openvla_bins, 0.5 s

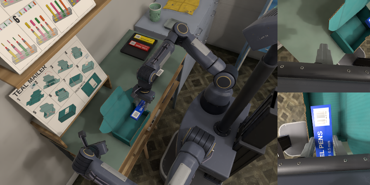R 15 74 1123, -10 72 68, -85 -42 33, 43. L -186 242 978, 6 -4 100, 95 -30 -7, 0. Base. Camera 1928, -4 -56 -83

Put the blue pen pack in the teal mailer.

95 169 107 128 128 128 81 128 128 128 128 128 128 1 128 128 128
